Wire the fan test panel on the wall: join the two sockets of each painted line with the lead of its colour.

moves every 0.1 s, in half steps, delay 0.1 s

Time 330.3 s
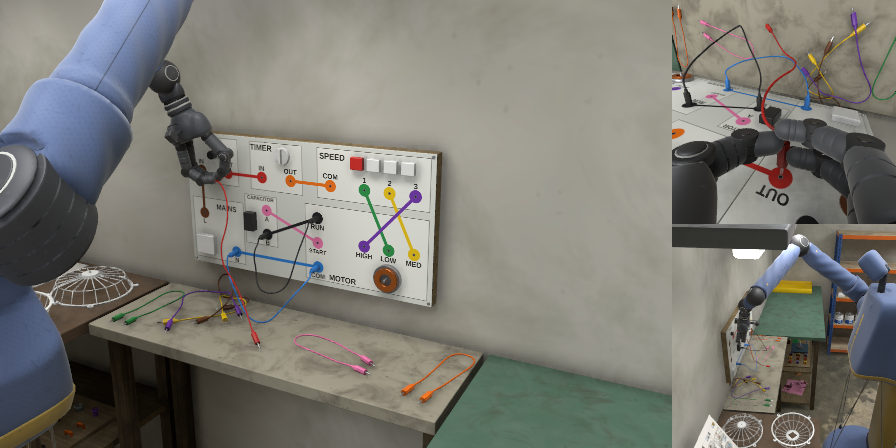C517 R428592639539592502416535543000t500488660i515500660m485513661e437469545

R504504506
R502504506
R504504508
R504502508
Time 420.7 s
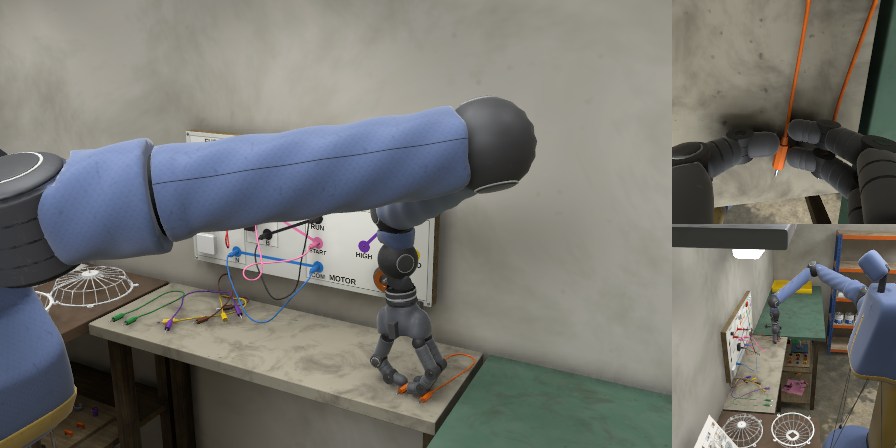C517 R534674543509599492584488447006t500484657i515512660m485513661e545536458

Ri500494499
Rt500498502i500494500
Ri500495500
Rt500503500i500497498m500497499
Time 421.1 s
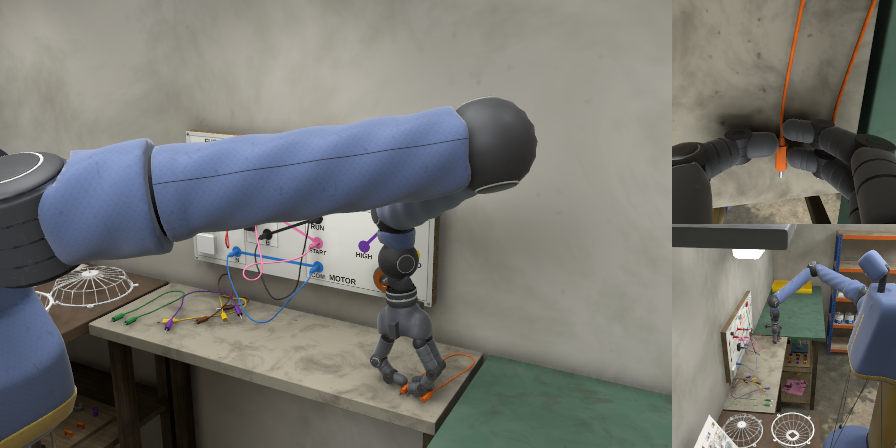C517 R534674543509599492584488447005t500483657i515507660m485514660e545536458

Rt500513494i500491493m500489494
Rt500521488i500484488m500482490
R498496498t500522486i500483488m500480488
R498482498i500483489m500480489
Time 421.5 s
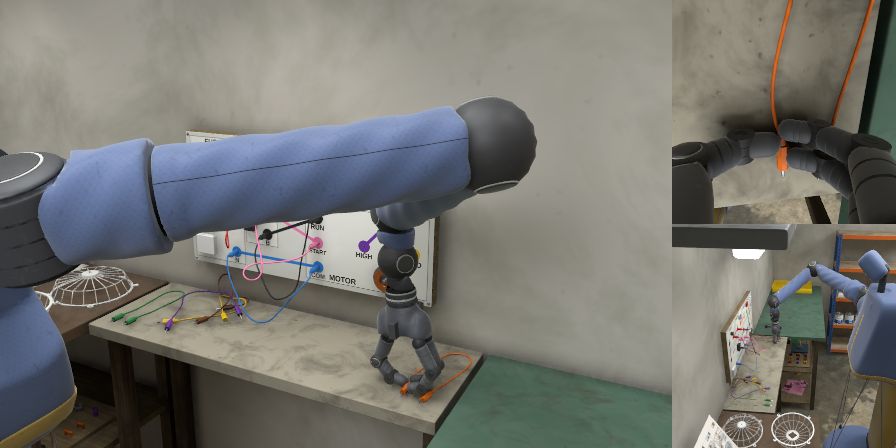C517 R534674543509599492584488447000t500486656i515503658m485513659e545536458

R498462498500502500500t500520487i500484490m500481490
R496434500500510500500t500518489i500486492m500483492
R496412502500522502500t500515491i500488493m500485493
R496394506500548504500t500512493i500490494m500487494e494462492
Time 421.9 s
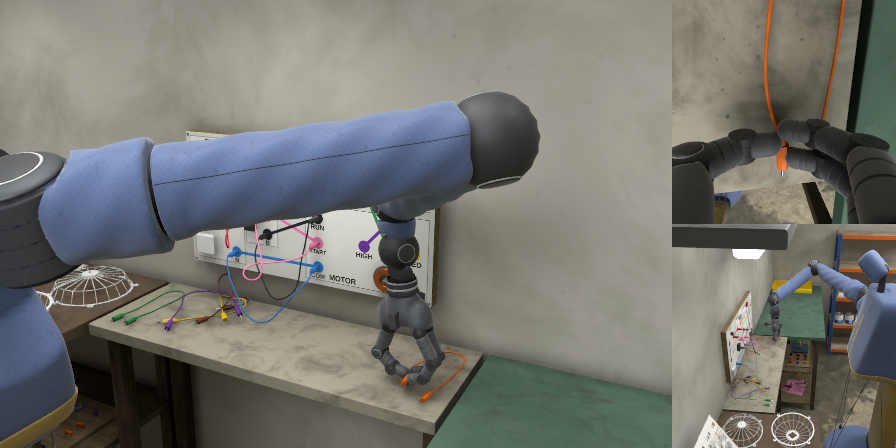C517 R534664543509599492581488443000t500486658i515503659m485513660e545531454

R496386510500572506500t500515491i500489493m500486493
R494384512500588506500t500517490i500487492m500484492
R494390510500596508500t500519488i500485490m500482490
R494394512502598508500t500521485i500483488m500480488e498480476
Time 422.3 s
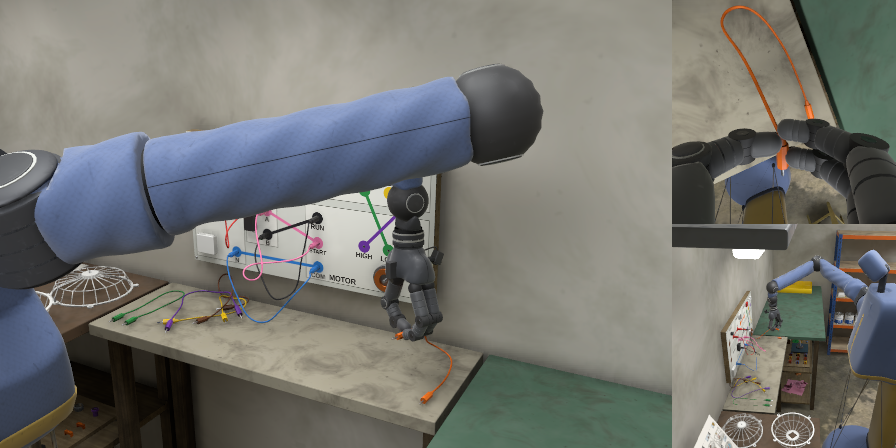C517 R534643545501600490546491412000t500486658i515503660m485513660e544525451

R496394510504598506500t500523483i500481487m500478487e497474470
R494392510504596506500e497474462
R492394508506592506500e495474460
R494392506506590504500t500524483m500478487e493468456
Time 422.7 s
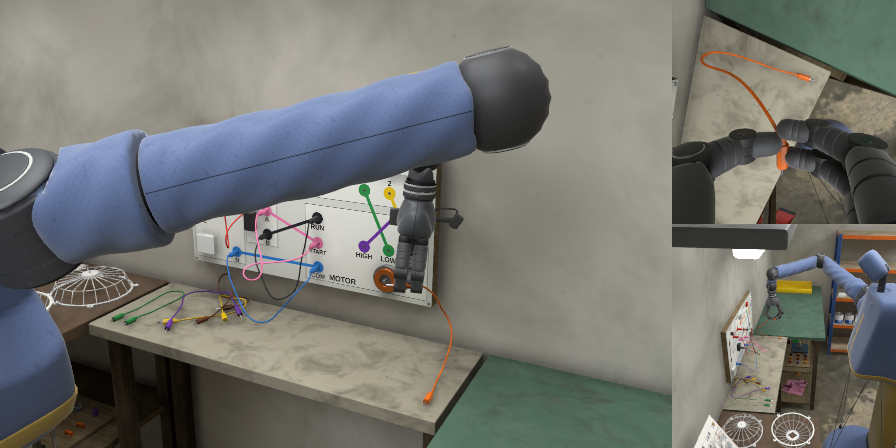C517 R533620547490599497474494403000t500486658i515502660m485512660e543520443

R494388504506590502500e491464456
R494382504506590500500i500481486e487456460
R492376504508588500500e481446464
R492374504508588498500e475434470
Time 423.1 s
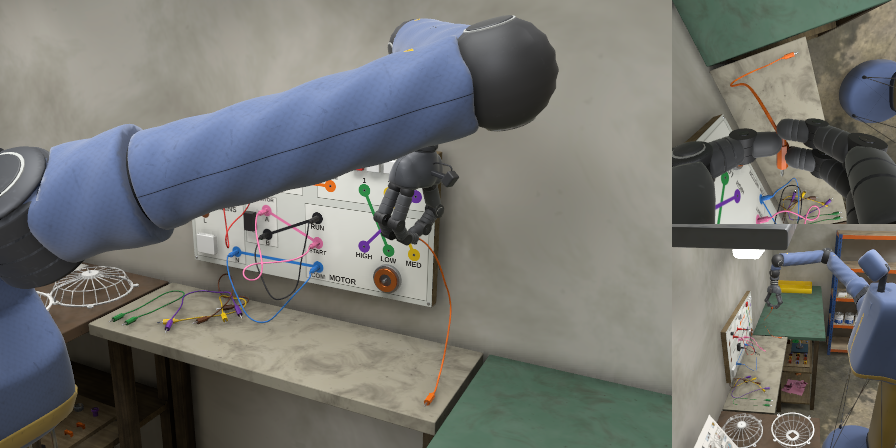C517 R532592549491599511414498449000t500487658i515502660m485512660e540507431

R494374502506588498500e468422479
R490384504504582498500e464418489
R482398508504570496500e462420501
R474420510502556496500e464430507
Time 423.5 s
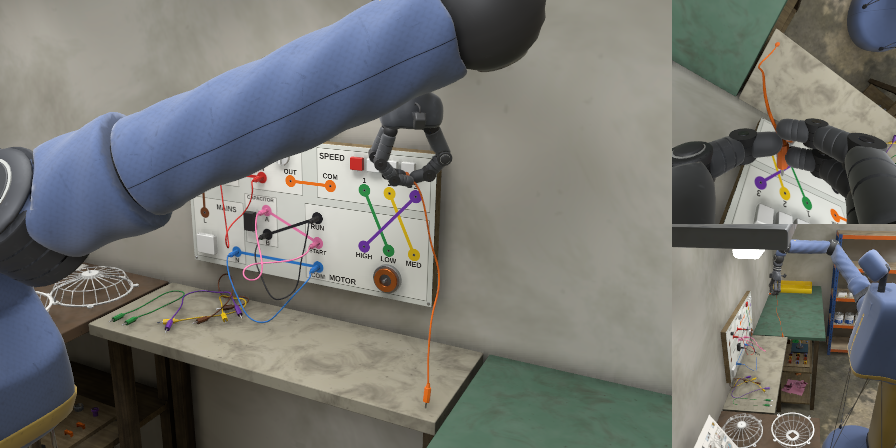C517 R531569550501598517400500504000t500487658i515502660m485512660e534493428

R468440509502542498500e472446513
R462462513502526498500e476458514
R454484515e476460514
R450496517t500523484i500482487m500478487e480468516
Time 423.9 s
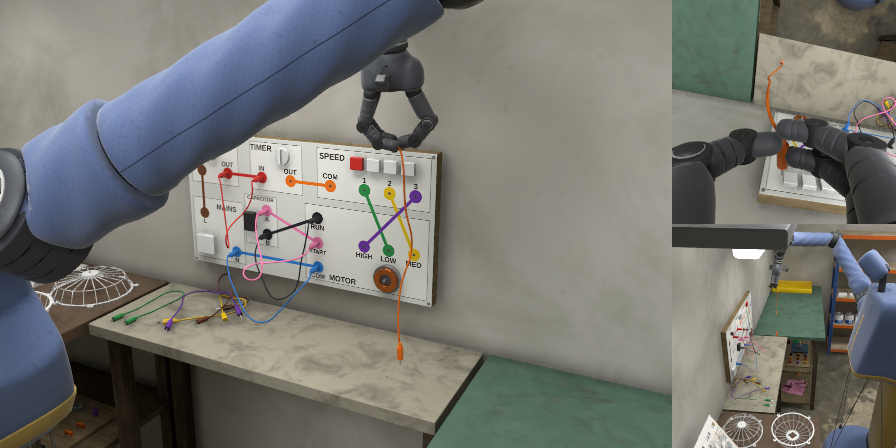C517 R525556553509598518407502537000t500487658i515502660m485512660e526479430

R448496521t500520486i500485489m500481489e488480520
R450496523t500517489i500487491m500483491e494490522
R452498525502500500500t500514492i500490493m500486493e496494524
R453498527t500512493i500491494m500488494e496494526
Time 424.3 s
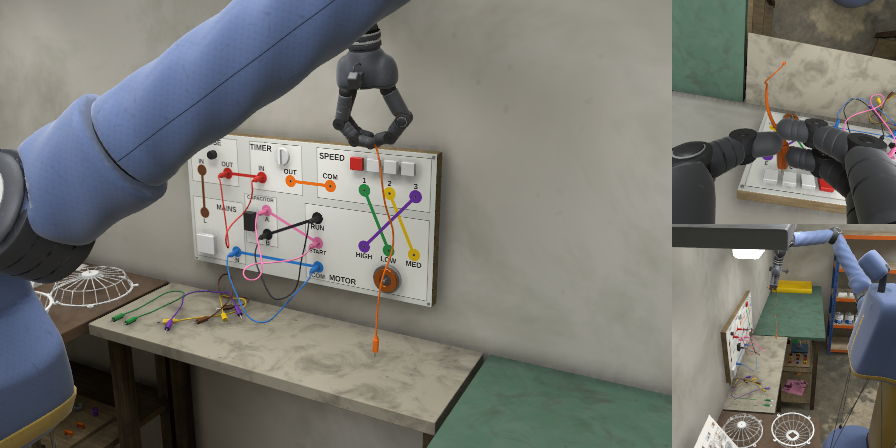C517 R515555557509598517407502537000t500486659i515502660m485512661e522473435

R453496527e495492530
R456496525e495494528
R462498523e496496524
R472506521502500500500e500502522
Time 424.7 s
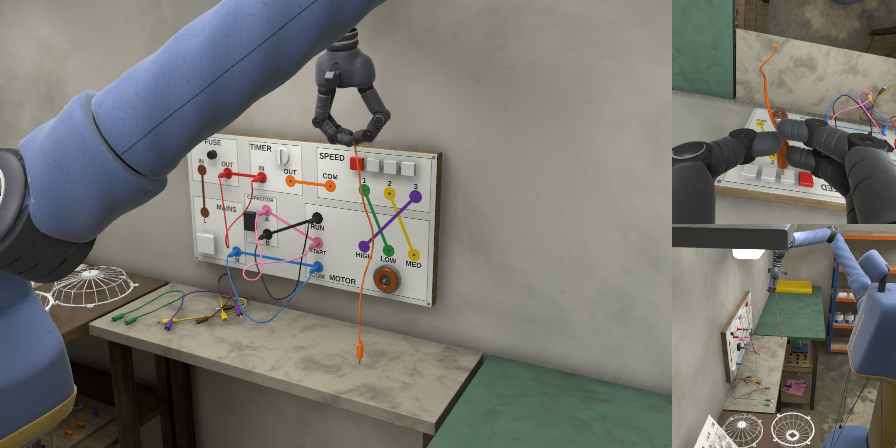C517 R505555563510598518407502537000t500486659i515502660m485513661e520470442

R480522524e506508524
R486546526e511518530
R493568528e517530534
R491586536t500514492m500486493e521538544
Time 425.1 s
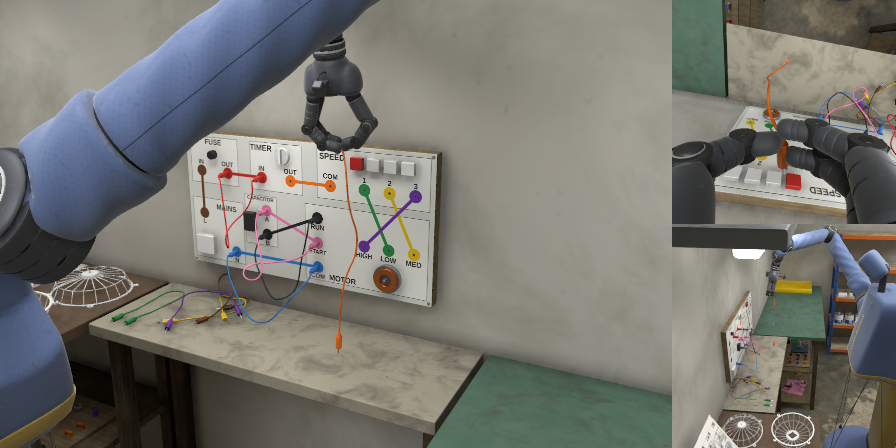C517 R501561569510598518407502538000t500486659i515502660m485513661e520470448

R481600548t500516490i500488492m500484492e519540562
R453588557502504500500t500518488i500486490m500482490e504530580
R419554566502506500500t500520486i500485489m500480489e486512592
R415526572502506500500t500523484i500483488m500479487e484514594
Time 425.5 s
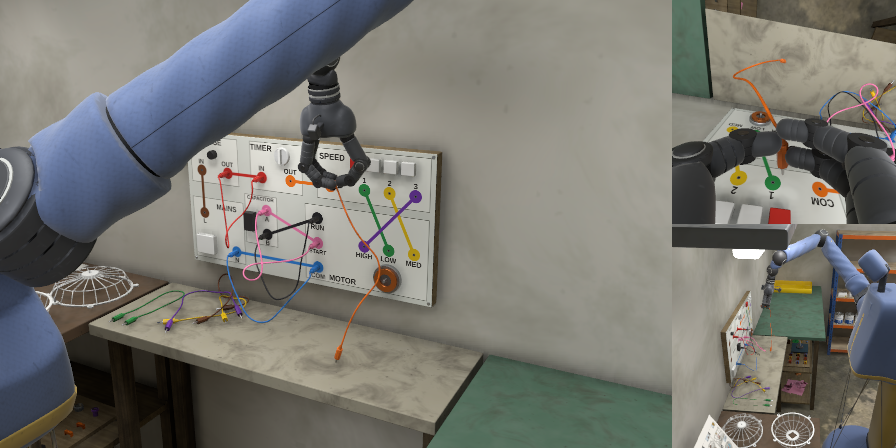C517 R497582579510598518408502539000t500486659i515502660m485512661e522476463

R445516577502506502500t500525482i500482486m500477486
R481514570502504502500t500523483i500483487m500478487
R505512552t500523483m500478486
R509508530t500524481i500482486m500477485
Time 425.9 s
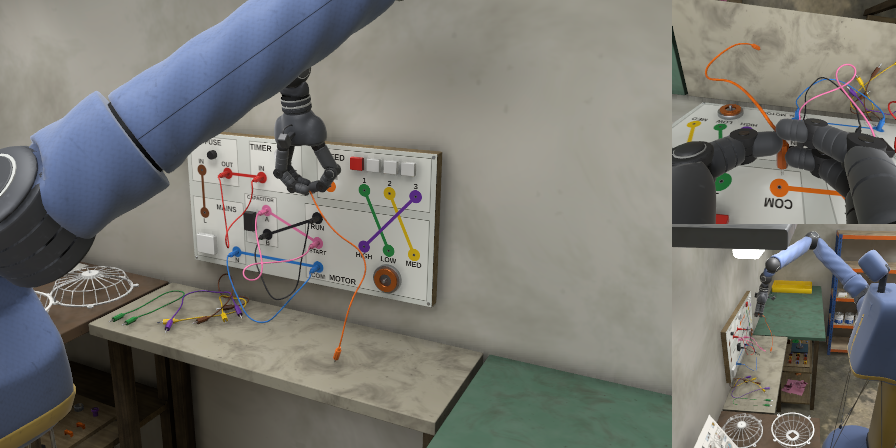C517 R485588597510598517410501543000t500487659i515501660m485512661e516479484

R504500510t500523482i500483487m500478486
Rt500520486i500486490m500480489
Rt500517489i500488492m500483491
Rt500514491i500491494m500486493
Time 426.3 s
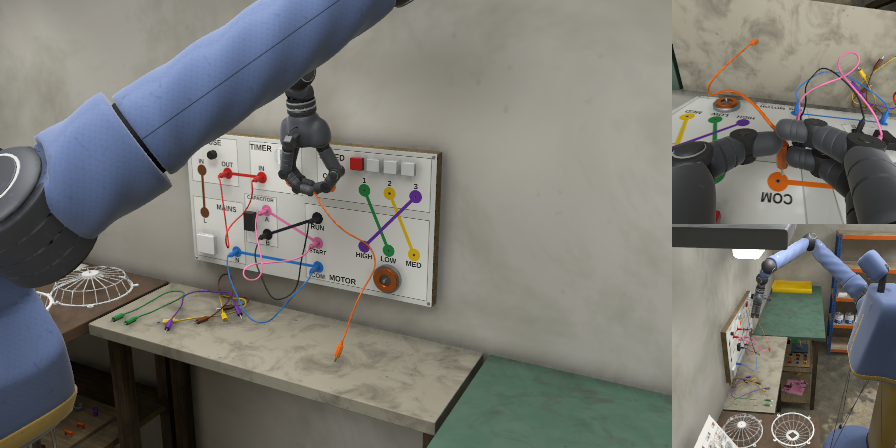C517 R486588599510598518410501543000t500487659i515501660m485512661e516479485

Rt500512492i500492494m500487493
hold
hold
hold
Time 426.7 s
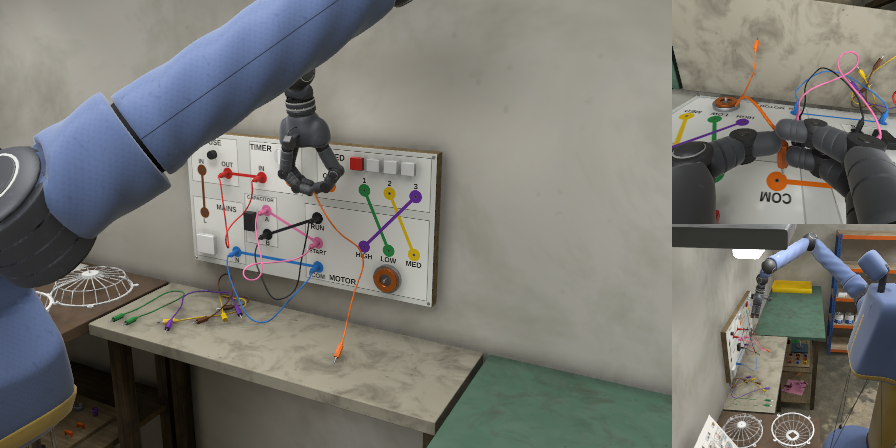C517 R486588600510598518410501543000t500486659i515501660m485512662e516479485

hold
hold
hold
hold
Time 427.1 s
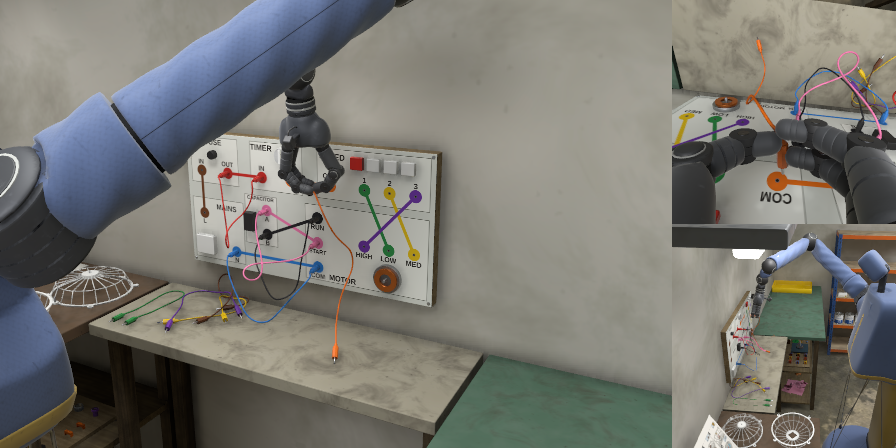C517 R486588599510598518410501543000t500486659i515501660m485512662e516479485

hold
hold
hold
hold
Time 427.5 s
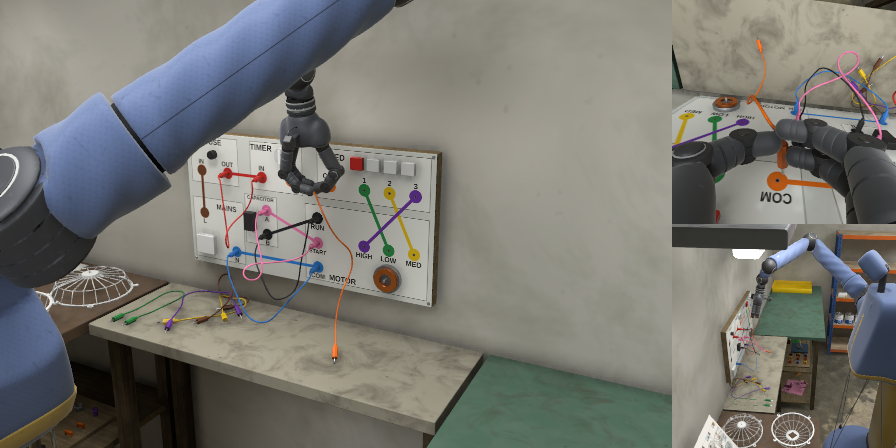C517 R486588599510598518410501543000t500486659i515501660m485512662e516479485

hold
hold
hold
hold
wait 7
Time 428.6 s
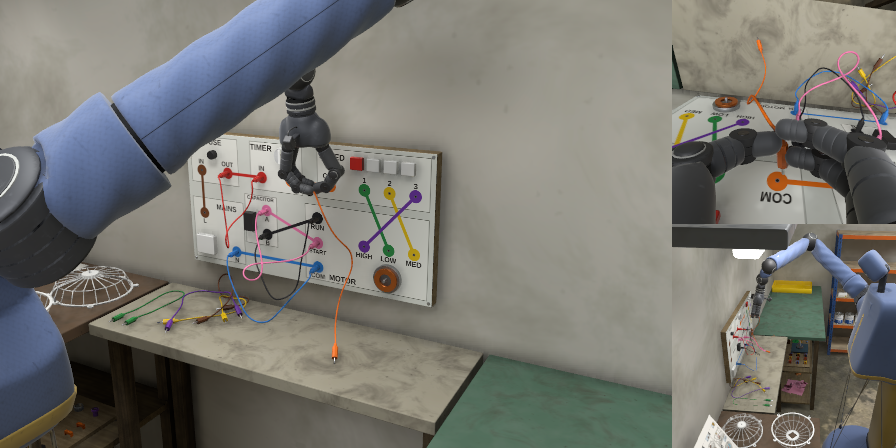C517 R486588599510598518410501543000t500486659i515501660m485512662e516479485

R500500508502506500500
R506504518502514502500
R508508526502516502500
R510510526502516502500
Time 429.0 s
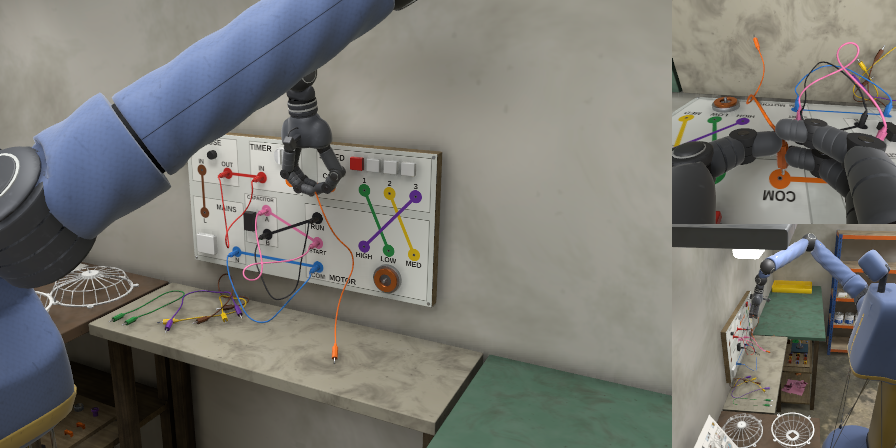C517 R487589602510598518413500549000t500486659i515501660m485512662e516481487

R508508520
R504506512500504500500e498506512
R502504508
R500502506
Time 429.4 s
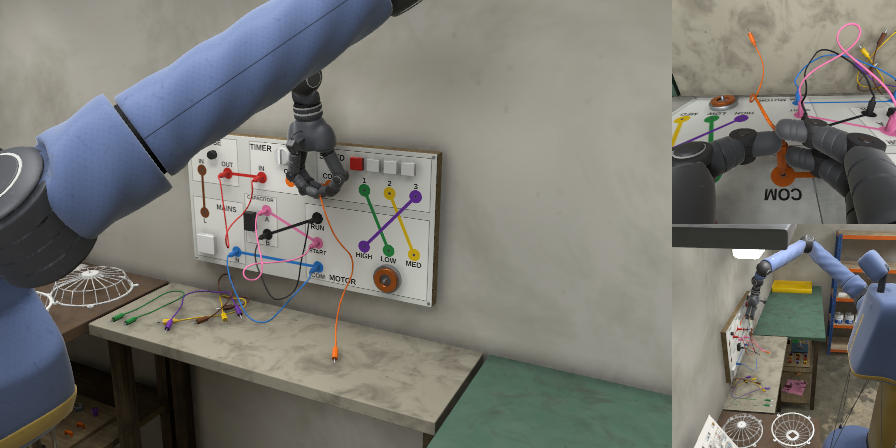C517 R490592607510598518416499554000t500486659i515501660m485512661e515482491

R500502506
R502500506
Rt500515490i500490493m500486492
Rt500518488i500489492m500484491
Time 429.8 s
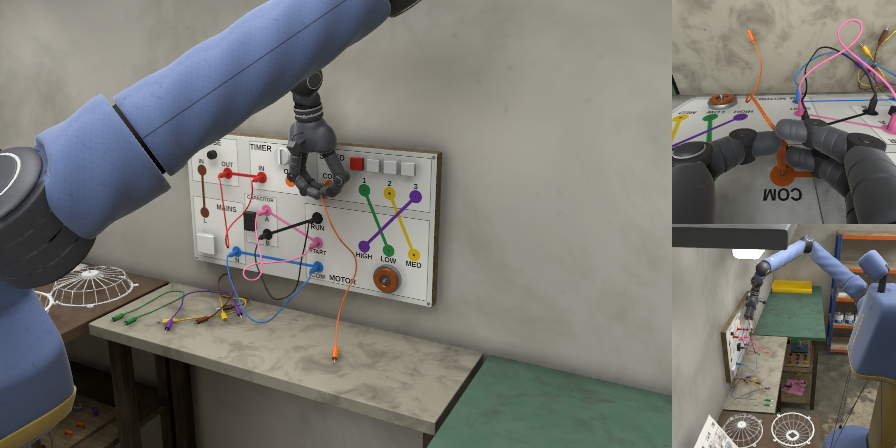C517 R490592607510598518416499554000t500486659i515501660m485512661e515483492

Rt500520487i500487491m500482490
Rt500522485i500485489m500480489
Rt500524482i500483487m500478487
Rt500525481i500482486m500477486
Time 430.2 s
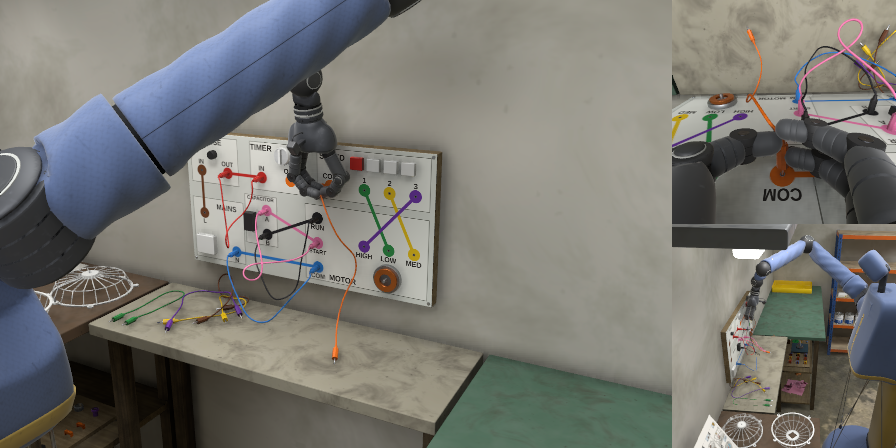C517 R490593607510598519416499554000t500487659i515501660m485512661e515483492

R498490502
R498484502
R500484504
R502484506
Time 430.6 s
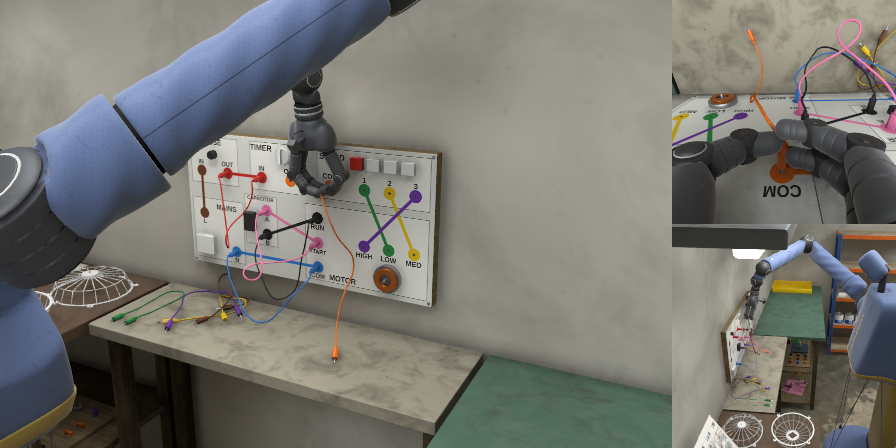C517 R490592608510598518416499554000t500487659i515501660m485512661e515483492

R502486510
R504488512
R508490516
R508492518
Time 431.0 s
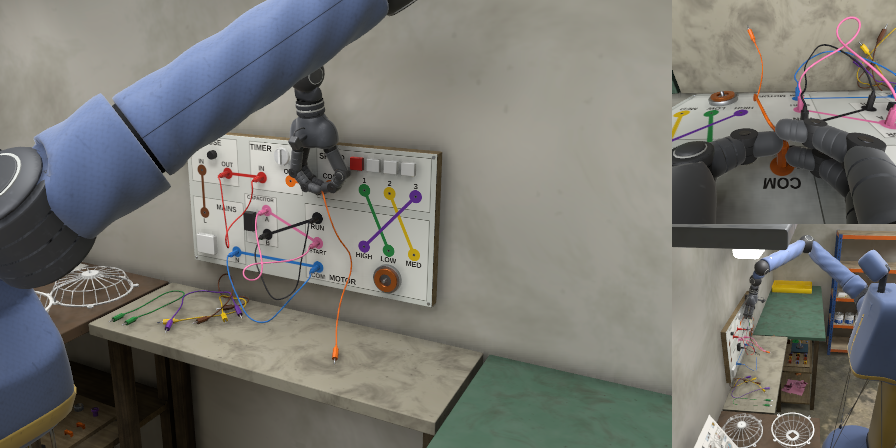C517 R491590609510598518416499554000t500487659i515501660m485513662e514482493

R504492514
R504492514
hold
hold
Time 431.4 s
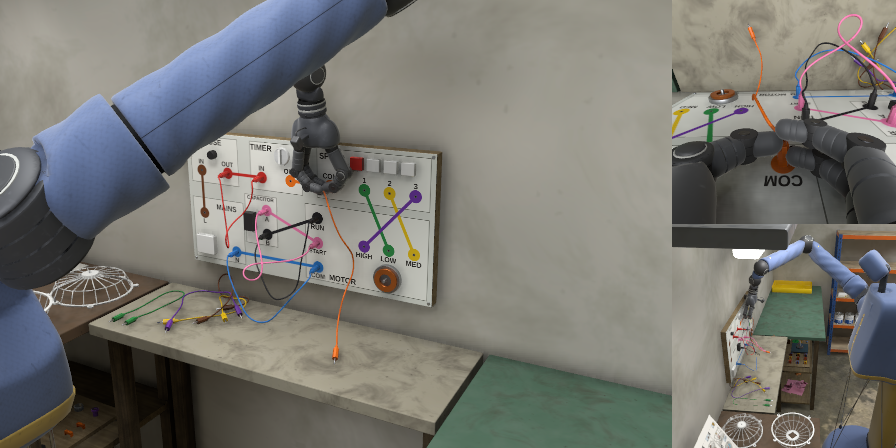C517 R492591610510598518416499554000t500487659i515501660m485513662e514483494

hold
R500494506t500522483i500486488m500478485
R496496500t500510492i500499495m500489492
R496496498t500496498i500514500m500502497
Rt500491500i500519501m500507498
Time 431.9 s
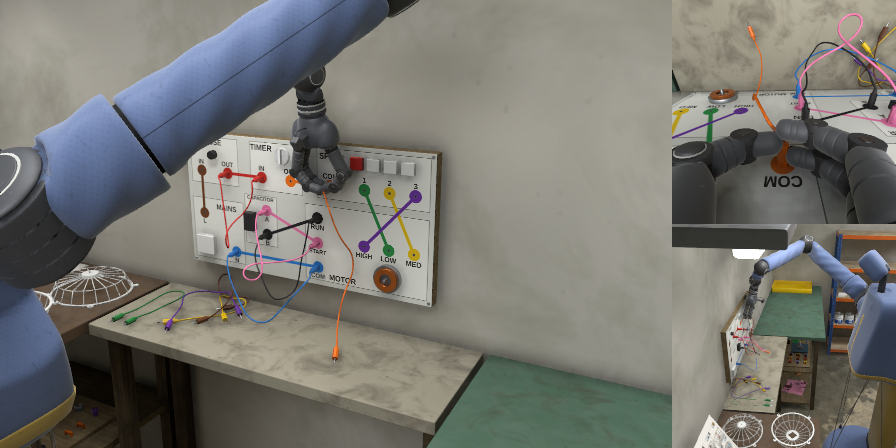C517 R491591610510598518416499554000t500487659i515503659m485513661e515483493

Rt500490500i500519502m500508499
R494494496t500492501i500510501m500507500
R490484486t500497500i500503500m500503500e500492490
R483472474t500501500e502486478
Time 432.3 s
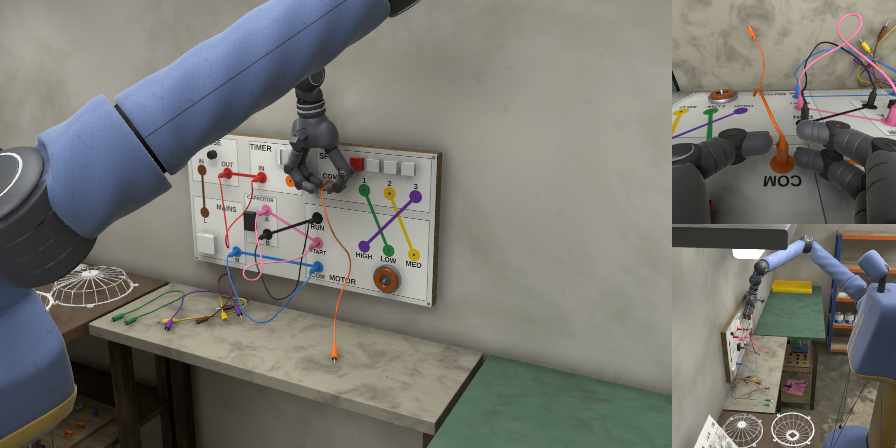C517 R491590609510598518416499554022t500477658i515521660m485521660e515483493

R471470453m500499500e509488466
R463480437500498500500e513492458
R469490437498488502500e517498456
R479504444494474502500e521506460
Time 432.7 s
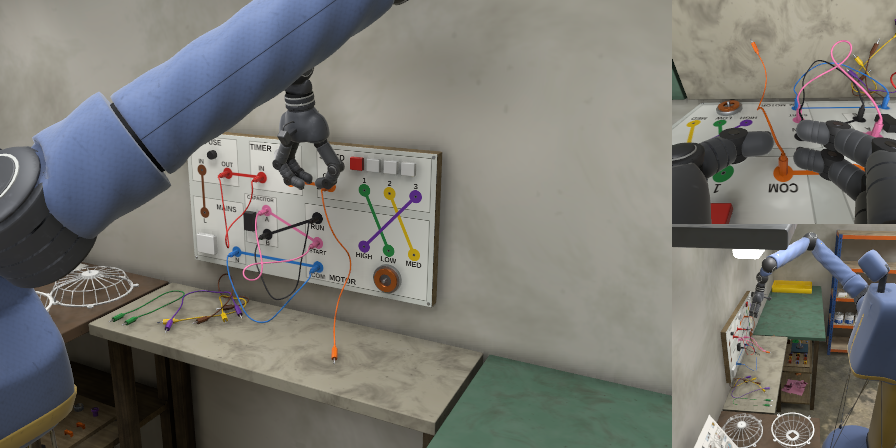C517 R485586598510598519415498552020t500478658i515521660m485521660e516479485

R491514454492456502500e523514466
R499522462490440502500e523516470
R505528462488426502500e516514476
R505532456486416500500e512510482
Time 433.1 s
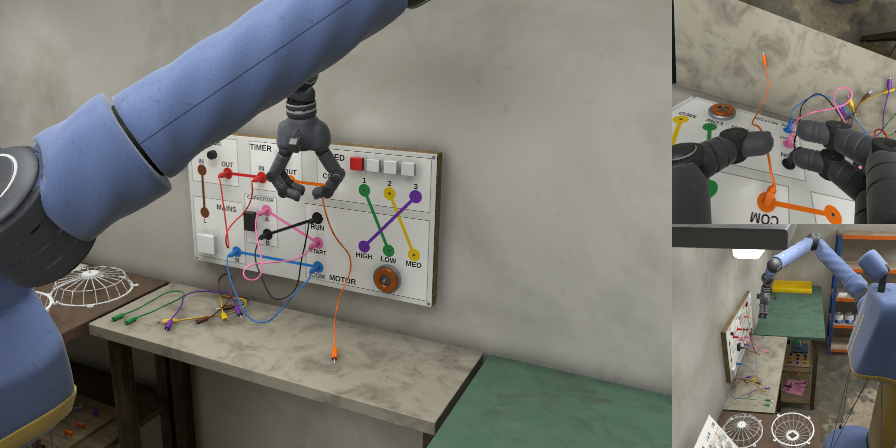C517 R484591587501599515400500509020t500478658i515521660m485520660e521480475

R505534452486412498500e506504490
R503534452486410496500e498498500
R503536454486408494500e496496506
R505540458490404492500e494496508
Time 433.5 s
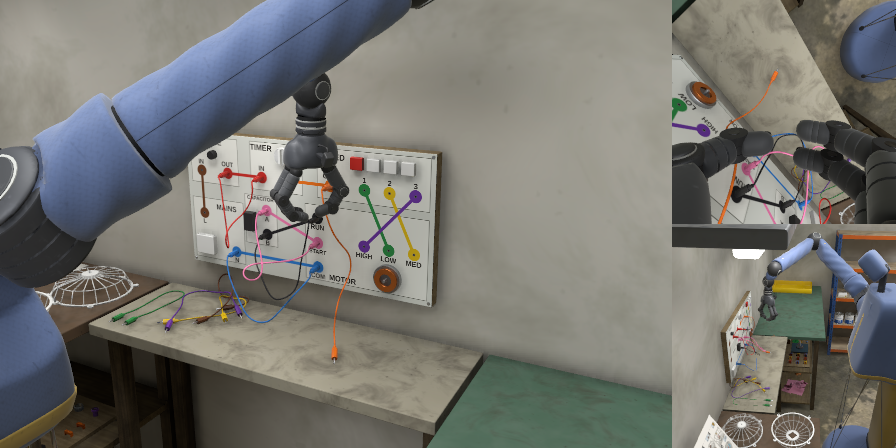C517 R486599576497600504418500443020t500478658i515521660m485520660e521480474

R507548466494404494500e498500506
R508552474496404496500e502508508
R510554480498406496500e506512508
R508556484500406498500e506514508
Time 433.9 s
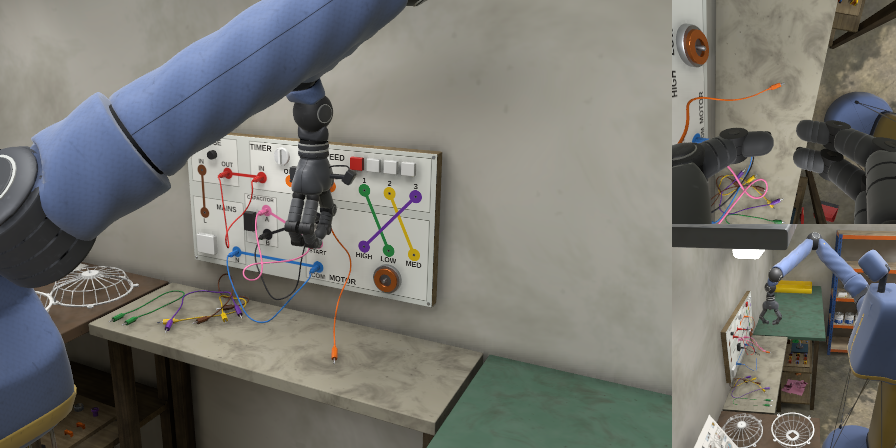C517 R488609571499600500469500405020t500478658i515521660m485520660e520479475

R506556486500408500500e508516508
R506556486500408500500e508516510
R508556484500408498500e506516512
R508556484500408498500e506518512
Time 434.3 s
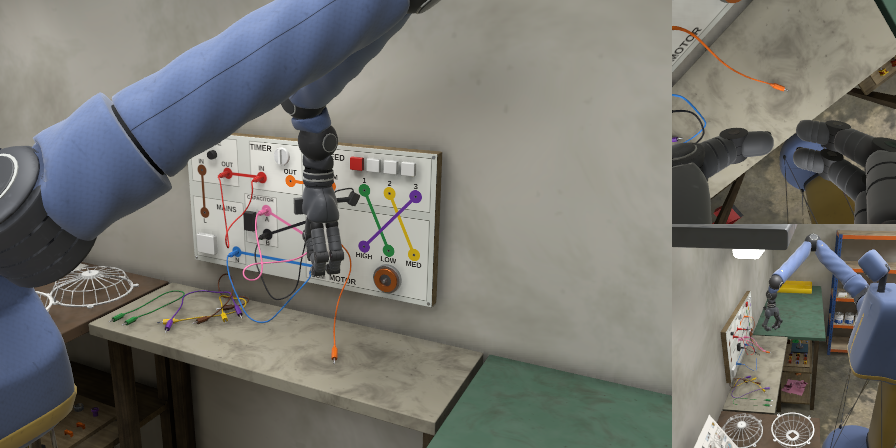C517 R490623568499600500539500408020t500478658i515521660m485520660e521482477

R508556486500408500500e506518514
R508556486500408500500e504516516
R508552486500414500500e518534508
R504546488500424500500e540568493
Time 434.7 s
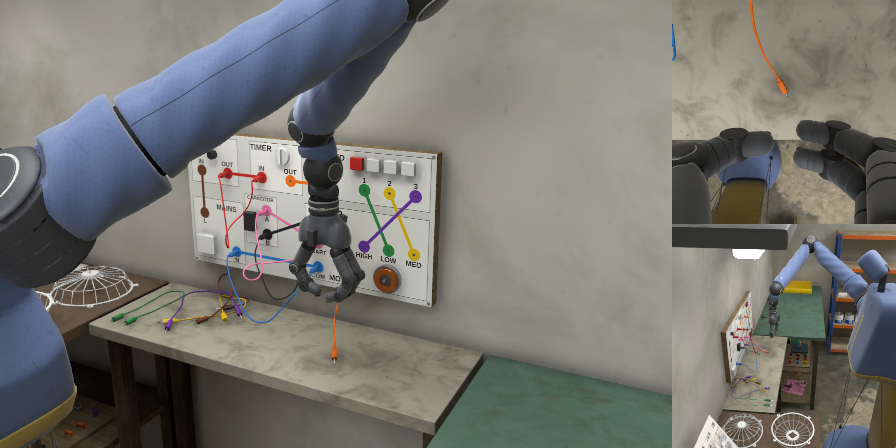C517 R493636565500600499589500455020t500478658i515521660m485520660e521484481

R504536490500440500500e546578483
R504524490500458500500e538566483
R500512494500474498500e524544490
Re510520498
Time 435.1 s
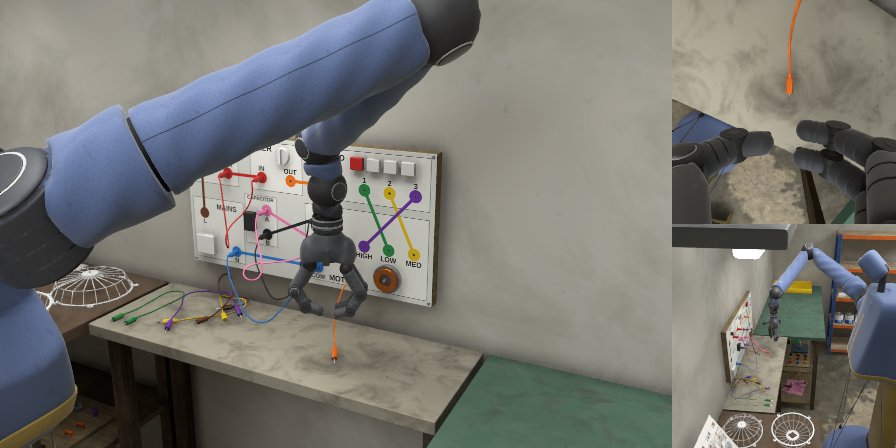C517 R495644562499600499600501494020t500478658i515521660m485520660e529498478

R496498500
hold
hold
hold
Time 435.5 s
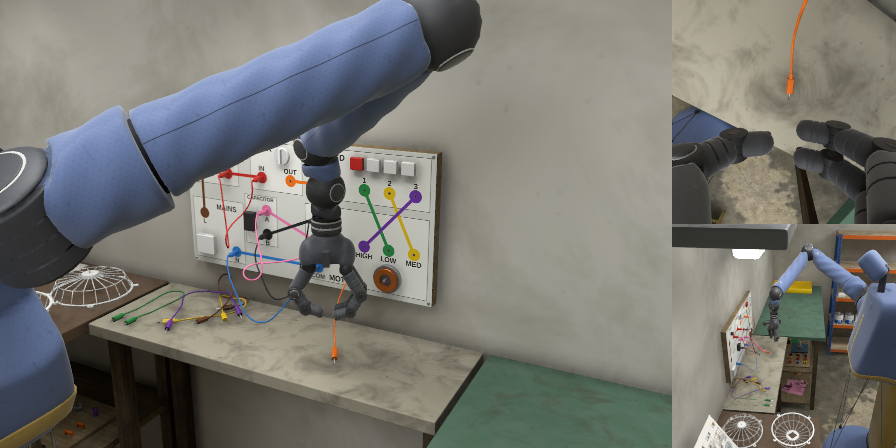C517 R494644563500600499600500497020t500478658i515521660m485520660e530500479

hold
R500498498
hold
hold
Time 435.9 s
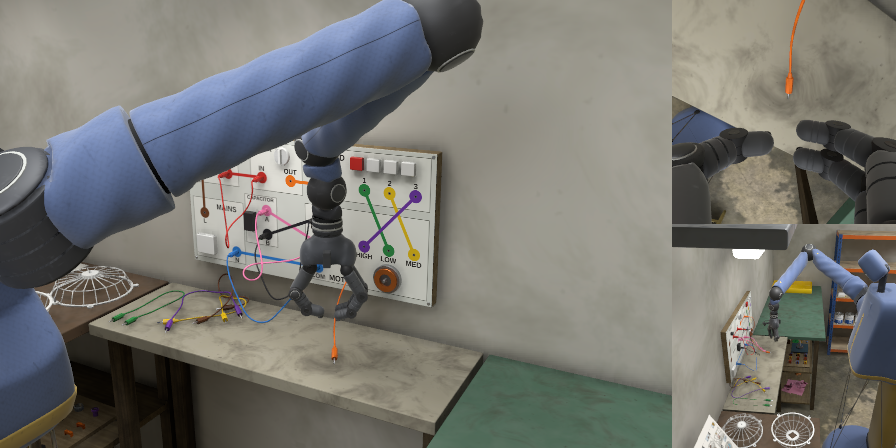C517 R495644562500600499600500496020t500478658i515521660m485520660e530500478

hold
R496510508508498496500e516530490
R498526518514494492500e528560487
R500546526522490488500e534586485
R499560534530486485500e540606475
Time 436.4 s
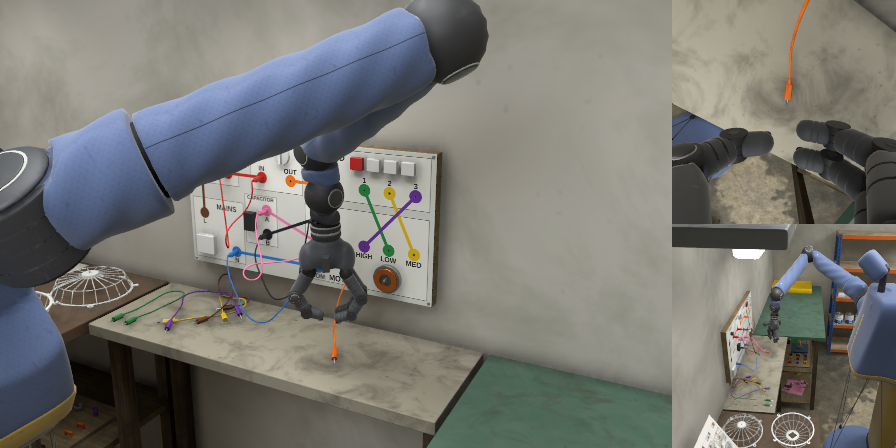C517 R495648566504600507600496499020t500478658i515521660m485520660e535511476

R499564536532486483500e536606475
R499562536532486485500e526588479
R499556532526488489500
R502546524518492492500
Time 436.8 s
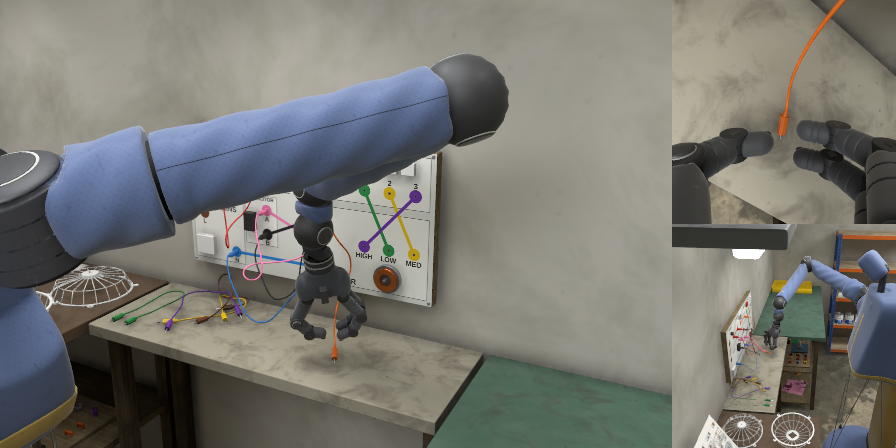C517 R496661573512596526599485507020t500478658i515521660m485520660e540526474

R502536518512496494500
R500526512
R498514508
R498504502502498500500
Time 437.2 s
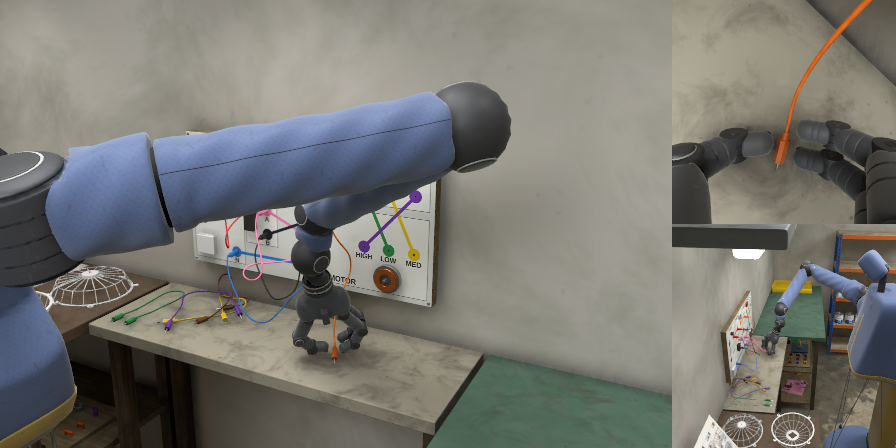C517 R497670578515592535598481509020t500478658i515521660m485520660e541533475

hold
hold
hold
hold
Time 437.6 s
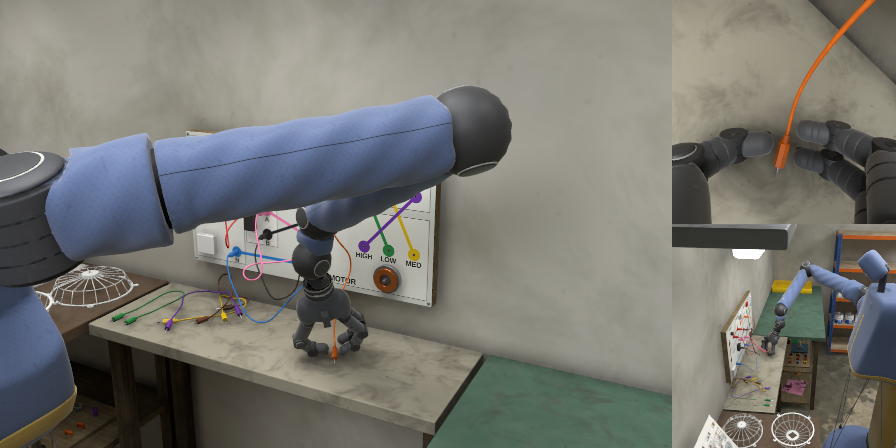C517 R497671578515592536598481510020t500478658i515521660m485520660e541534474

hold
R496498502
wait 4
R498498500
hold
R498498500
hold
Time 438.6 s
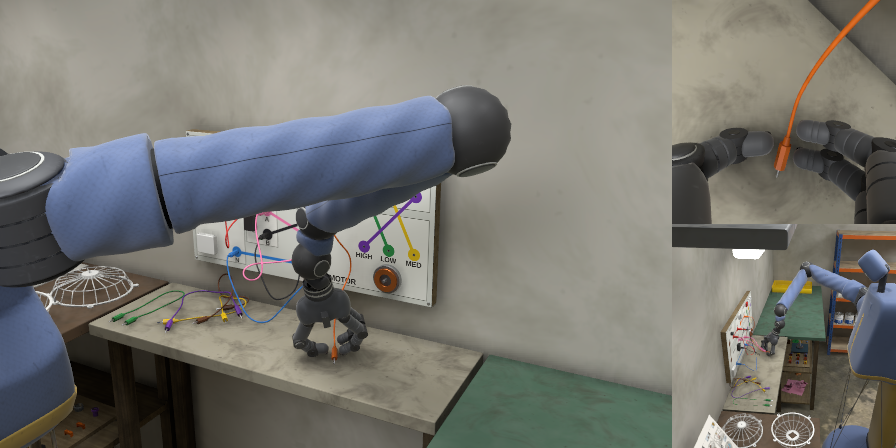C517 R497671579515592536598481510020t500478658i515521660m485520660e541534475

hold
Rt500504500i500495500m500495500
hold
Rt500504500i500495500m500495500
Rt500503500i500495500m500495500
Rt500503500i500495500m500495500
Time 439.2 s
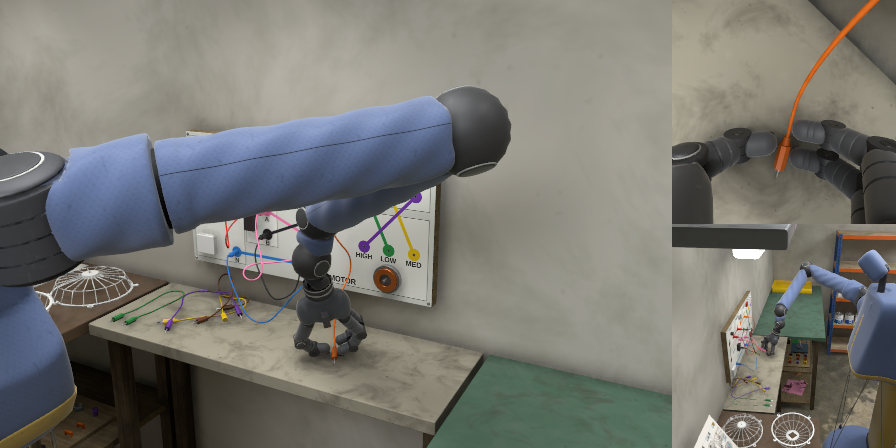C517 R497671579515592536598481510011t500482658i515516660m485516660e541535475

Rt500503500i500495500m500495500
Rt500498500i500495500m500501500
Ri500495500
Ri500494499
